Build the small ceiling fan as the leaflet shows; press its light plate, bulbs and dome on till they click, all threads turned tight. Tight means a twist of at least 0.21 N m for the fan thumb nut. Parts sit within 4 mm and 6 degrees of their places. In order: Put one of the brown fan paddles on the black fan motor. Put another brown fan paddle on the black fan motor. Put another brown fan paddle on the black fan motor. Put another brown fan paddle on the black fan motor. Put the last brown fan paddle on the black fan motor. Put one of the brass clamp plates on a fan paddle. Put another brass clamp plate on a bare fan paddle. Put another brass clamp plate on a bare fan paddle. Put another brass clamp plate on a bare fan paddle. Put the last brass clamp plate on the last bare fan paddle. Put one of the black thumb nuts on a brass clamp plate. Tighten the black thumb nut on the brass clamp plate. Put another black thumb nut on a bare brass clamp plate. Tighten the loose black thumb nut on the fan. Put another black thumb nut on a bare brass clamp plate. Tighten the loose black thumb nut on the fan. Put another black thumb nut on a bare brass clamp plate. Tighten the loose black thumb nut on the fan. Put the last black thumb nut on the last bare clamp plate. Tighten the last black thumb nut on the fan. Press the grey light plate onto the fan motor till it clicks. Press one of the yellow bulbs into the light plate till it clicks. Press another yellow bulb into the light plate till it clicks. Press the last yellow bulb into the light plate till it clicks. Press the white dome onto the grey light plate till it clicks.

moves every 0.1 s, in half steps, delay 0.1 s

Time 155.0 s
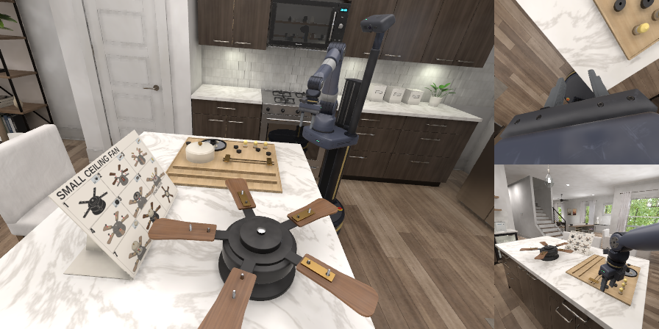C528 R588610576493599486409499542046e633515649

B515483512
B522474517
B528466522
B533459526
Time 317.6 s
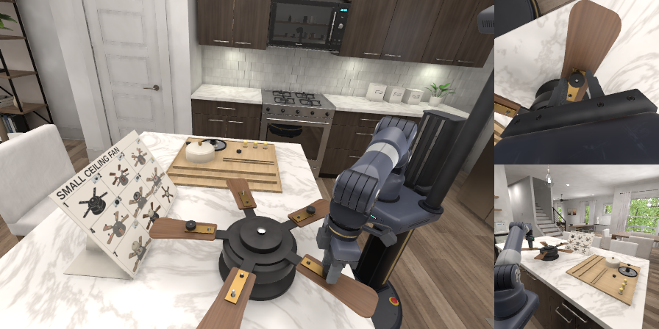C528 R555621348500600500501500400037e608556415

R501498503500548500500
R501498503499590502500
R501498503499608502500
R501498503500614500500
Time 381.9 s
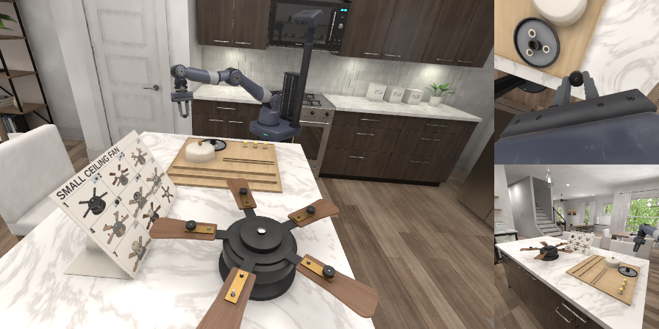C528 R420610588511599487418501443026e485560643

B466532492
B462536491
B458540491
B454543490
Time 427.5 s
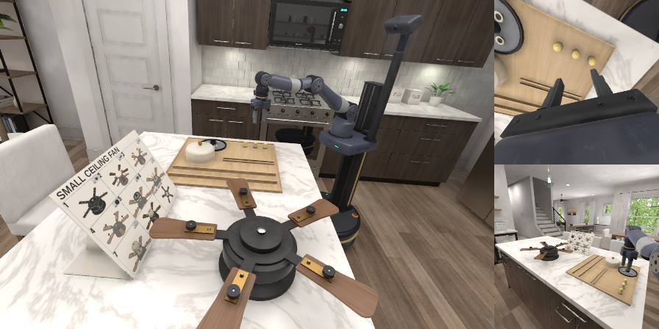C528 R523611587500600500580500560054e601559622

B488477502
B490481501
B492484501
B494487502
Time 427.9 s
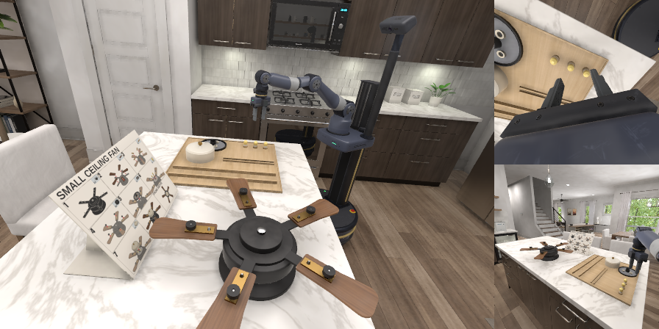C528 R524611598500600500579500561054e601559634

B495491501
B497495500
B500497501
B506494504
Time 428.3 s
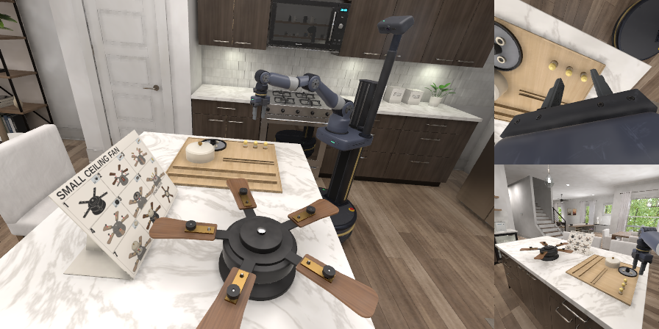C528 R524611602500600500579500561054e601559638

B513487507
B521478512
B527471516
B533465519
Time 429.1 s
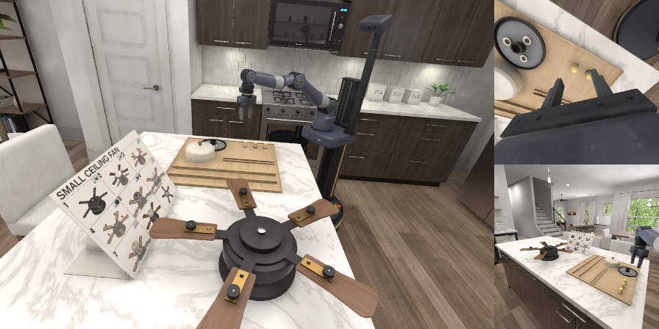C528 R502611596500600500574500568054e575559639

B547452527
B545453526
B542457524
B538461522
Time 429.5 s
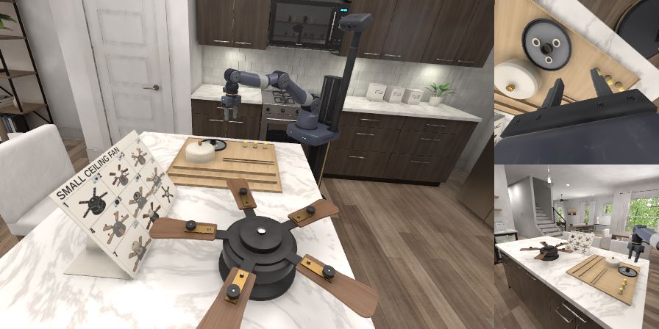C528 R481611590500600500568500573054e551559638

B533465519
B526472515
B520480512
B512487508
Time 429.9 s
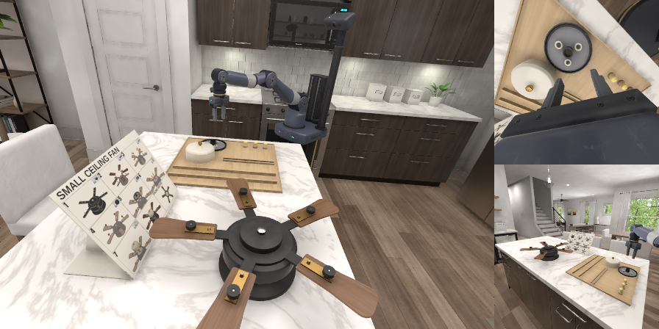C528 R466611584500600500564500577054e533559636

B505494503
hold
hold
hold
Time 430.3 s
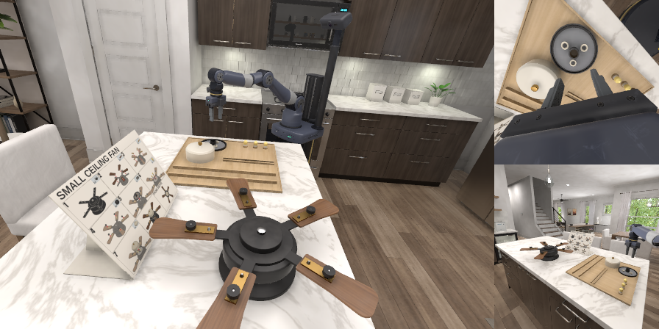C528 R463610582500600500562500578054e529559636

hold
hold
hold
R498520504503504504500
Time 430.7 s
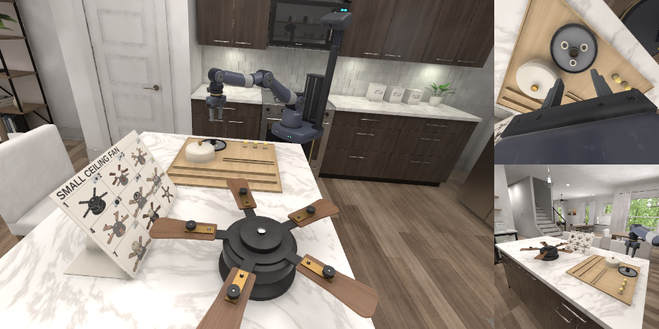C528 R463611582500600500562500578054e529559635

R493546505506508506500
R489574508509510509500
R485590510511512513500
R487590511511512513500
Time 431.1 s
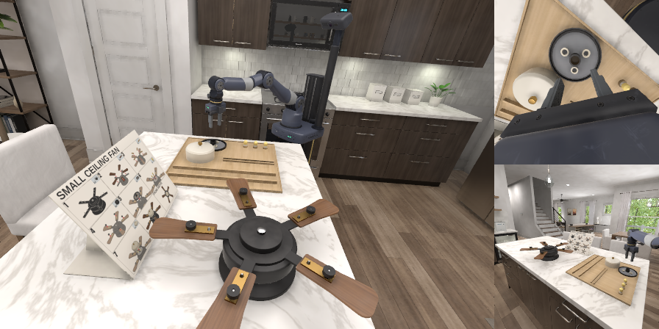C528 R461623583495600505567499574054e530560635

R489578508509512509500
R492556507505508507500
R495538504503506506500
R498516504
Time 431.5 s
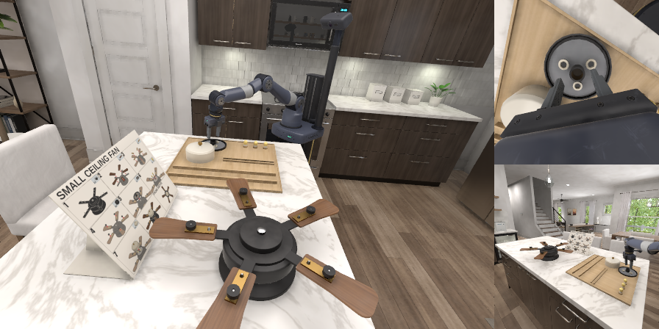C528 R459638585489599512572500569054e529564632

hold
hold
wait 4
R501510503
R501520503500498500500
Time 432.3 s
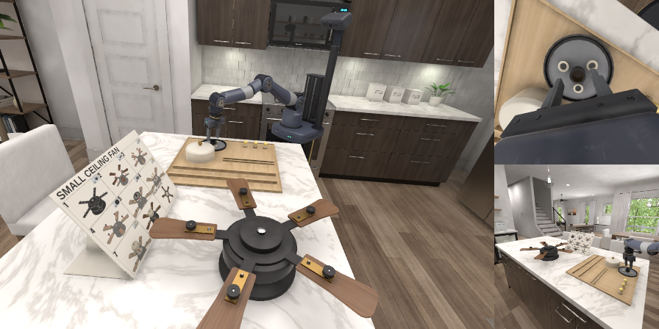C528 R459640585488599512573500568054e529565632

R501524503
R501520503
R502514501
R502510501
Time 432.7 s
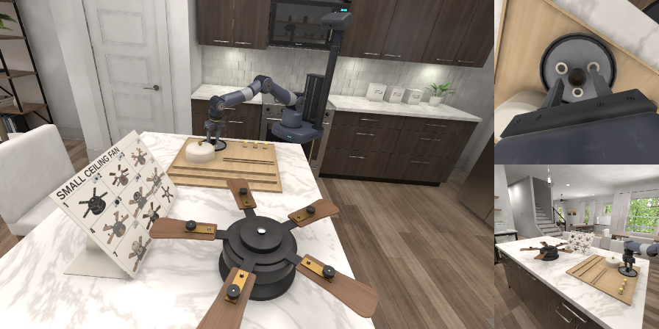C528 R459645585488599513573500569054e528567631

R502506501
R501504503
R501502503
R501500503500500500471
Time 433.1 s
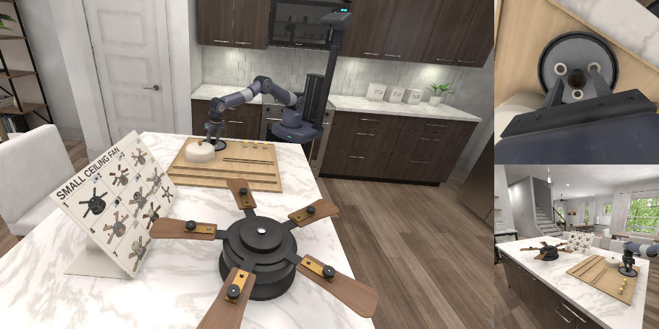C528 R459647585488599512573500569054e528567631

hold
hold
hold
hold
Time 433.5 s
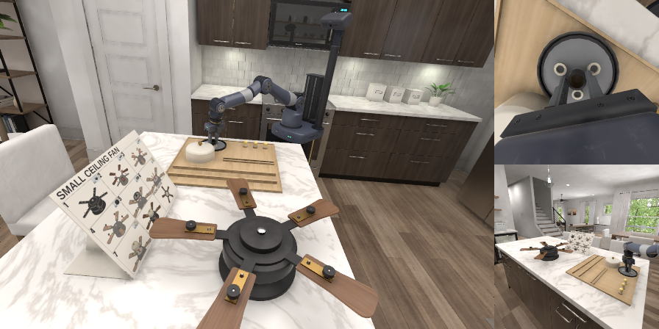C528 R459647585488599513573500569033e528567631

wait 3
R501468503500500500490
R501438503
R502410501
R505402498
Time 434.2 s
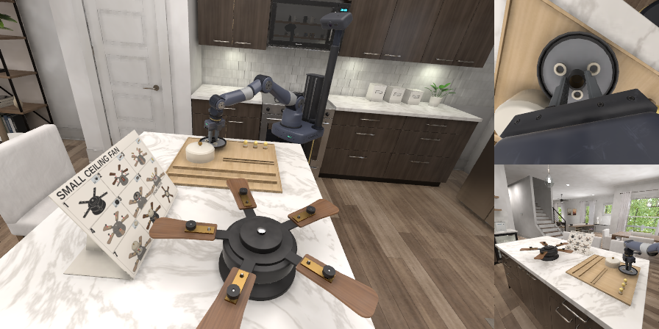C528 R459641585488599513573500569033e529565632

R524408481500494500500
R547424464500486500500
R572436444500478500500
R589444430500474500500
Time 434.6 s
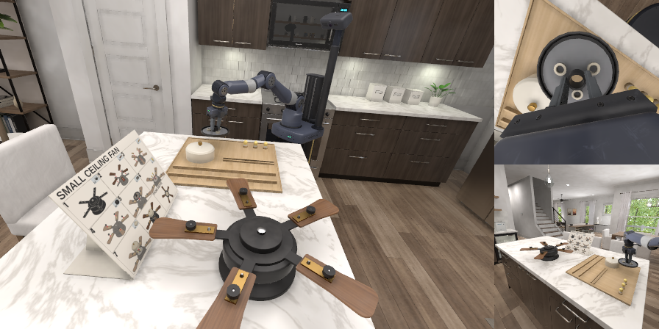C528 R464622580488599512569500572033e533559631

R592452425500474500500
R582462433501476498500
R565472449501480498500
R546480466500486500500
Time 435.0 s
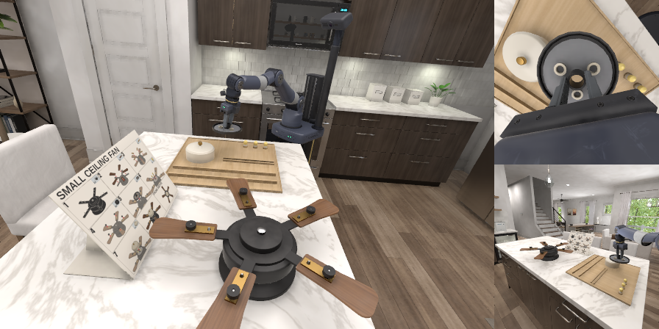C528 R482611564486598510554499584033e543555625

R530484478500492500500
R518488487500496500500
R511494492498496499500
R508494498
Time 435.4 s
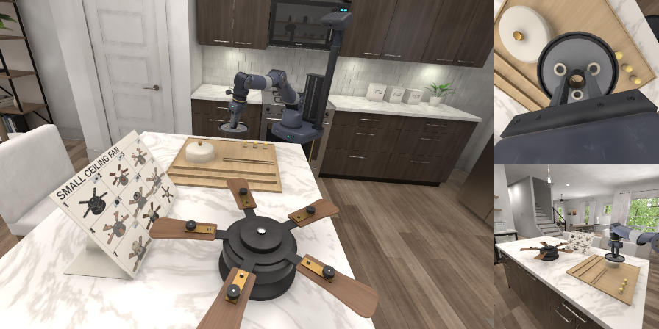C528 R489608558485598509548499588033e547556622

R504496500
hold
hold
hold
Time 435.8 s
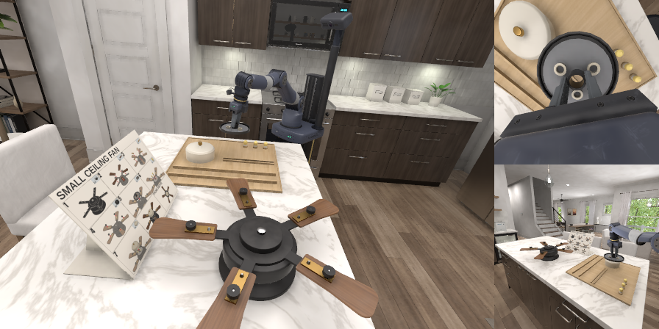C528 R490608557485599508547499589033e547555622

B500501500
B496504496
B491512489
B484521481
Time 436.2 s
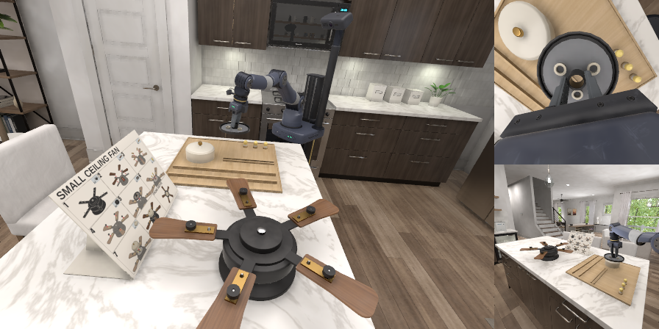C528 R490608558486599509547499588033e548555622

B478529474
B473536468
B468543462
B465548457
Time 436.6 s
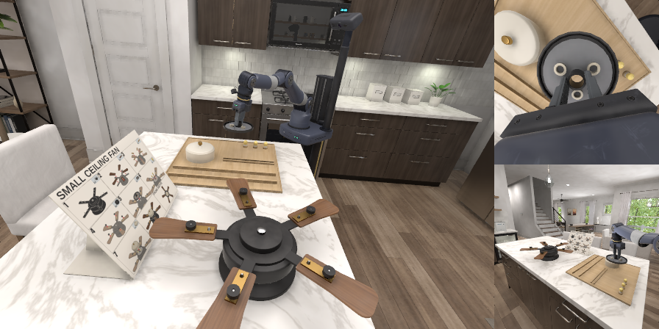C528 R496608565486599510555499584033e557555624

B463551454
B461553453
B461554452
B462553452
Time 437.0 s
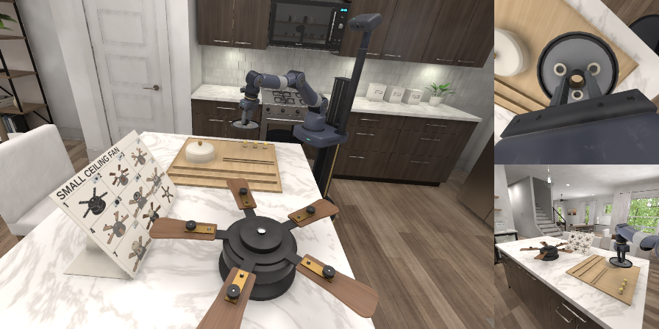C528 R506608575488599512566499575033e574555624

B463552454
B465547458
B469542462
B473536468
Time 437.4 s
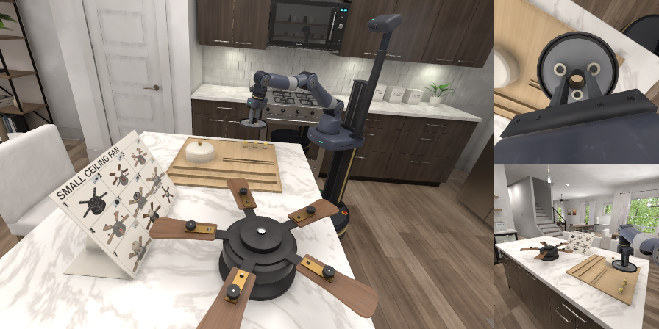C528 R516608583489599513575499566033e591556623

B479528475
B485520482
B491511489
B497505496
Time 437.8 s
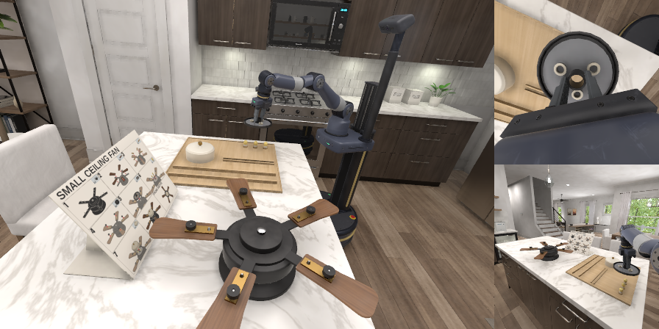C528 R522608587490599514580499560033e601556621

B502504500
B505508502
B507515502
B509521502
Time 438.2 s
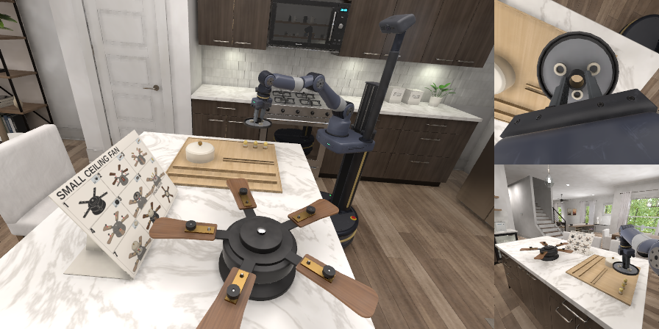C528 R522608584490599514580499560033e601556619

B512526502
B514531503
B516536504
B518541504
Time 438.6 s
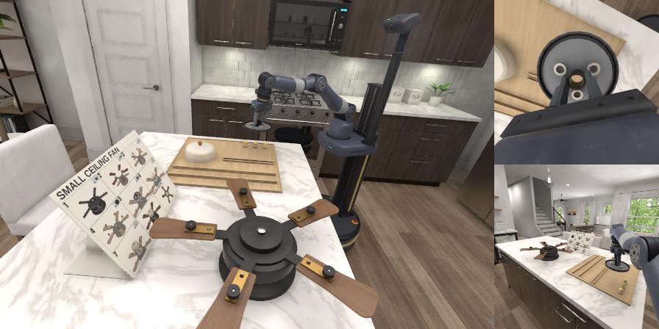C528 R521608569490599514579499561033e600556607

B520544505
B522548505
B524552505
B526556505
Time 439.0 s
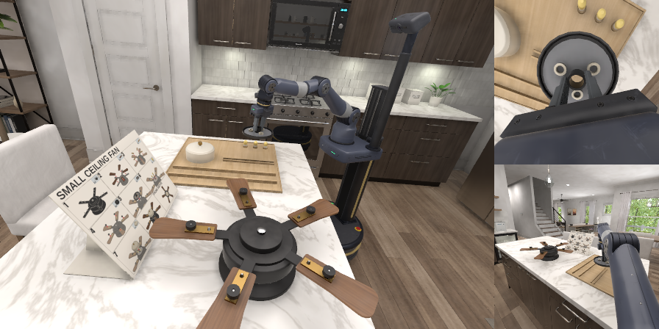C528 R520608546490599514578499562033e599556585

B527559506
B527561507
B528563507
B529566507
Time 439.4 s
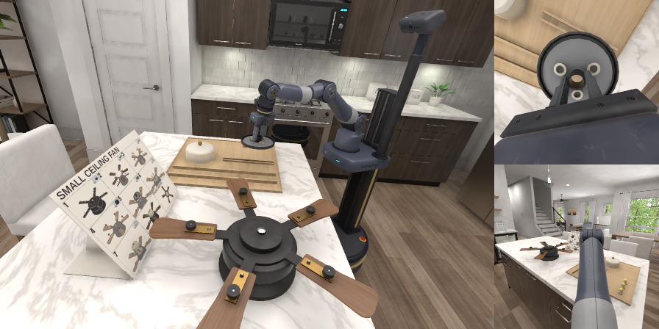C528 R519608514490599513577499564033e597556556

B530566507
B530566507
B530567507
B530566506
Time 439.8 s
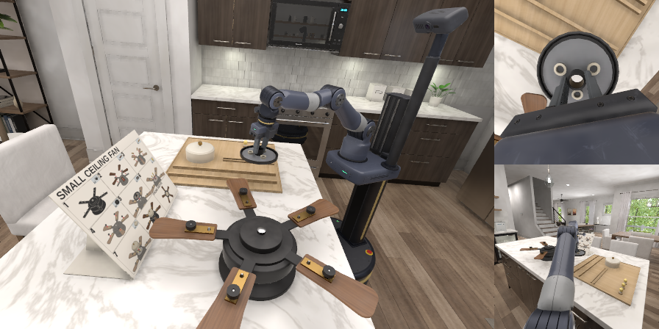C528 R519608479489599513576499565033e596555522

B530566506
B529565507
B528563507
B528560506
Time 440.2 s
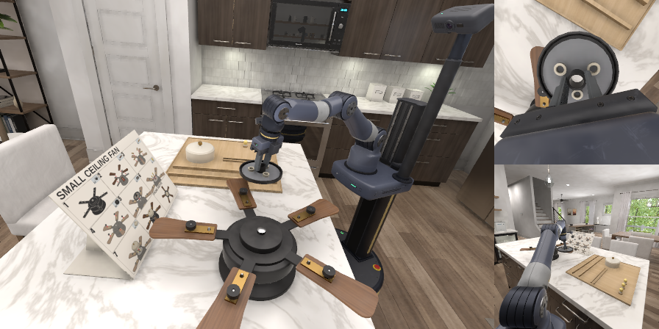C528 R519608444489599513575499567033e595555489

B527559506
B525556506
R503496504 B524553505
B522549505
